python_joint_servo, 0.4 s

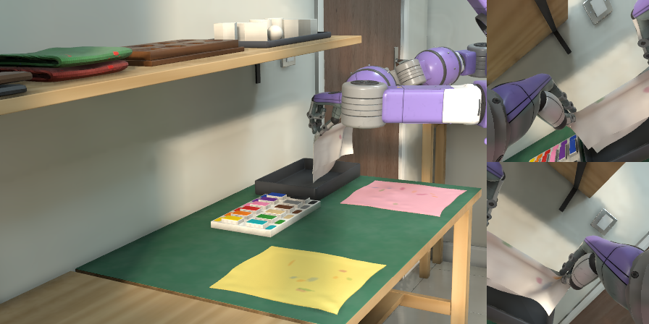R joints 131 47 -97 119 -151 70 -95, 619 -120 188, 47 1 -88, 88 3 47, 0, tips 13 35 124, 23 45 124, 6 48 126, -11 43 55. L joints 125 38 -90 117 27 -82 86, 614 72 189, 47 1 -88, -88 -3 -47, 0, tips 15 -32 124, 23 -45 124, 6 -44 124, -10 -43 56. Torso joints 317. Base. Camera -260 1732 544, 54 -81 -23, -84 -55 -3
right.servo_j([2.291, 0.827, -1.695, 2.075, -2.632, 1.219, -1.666])
right.gripper.move(0.000)
right.move_thumb(0.013, 0.035, 0.124)
right.move_index(0.023, 0.045, 0.124)
right.move_middle(0.006, 0.048, 0.126)
right.move_ring(-0.011, 0.043, 0.055)
left.servo_j([2.189, 0.655, -1.573, 2.047, 0.468, -1.439, 1.507])
left.gripper.move(0.000)
left.move_thumb(0.015, -0.032, 0.124)
left.move_index(0.023, -0.045, 0.124)
left.move_middle(0.006, -0.044, 0.124)
left.move_ring(-0.010, -0.043, 0.056)
torso.move(0.317)
base.move(0.000, 0.000, 0.000)

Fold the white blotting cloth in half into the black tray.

right.servo_j([2.266, 0.826, -1.705, 2.063, -2.655, 1.204, -1.660])
right.move_thumb(0.021, 0.077, 0.100)
right.move_index(0.016, 0.027, 0.113)
right.move_middle(0.003, 0.027, 0.110)
right.move_ring(-0.011, 0.043, 0.056)
left.servo_j([2.163, 0.653, -1.581, 2.036, 0.447, -1.425, 1.514])
left.move_thumb(0.018, -0.058, 0.113)
left.move_index(0.019, -0.035, 0.119)
left.move_middle(0.004, -0.035, 0.118)
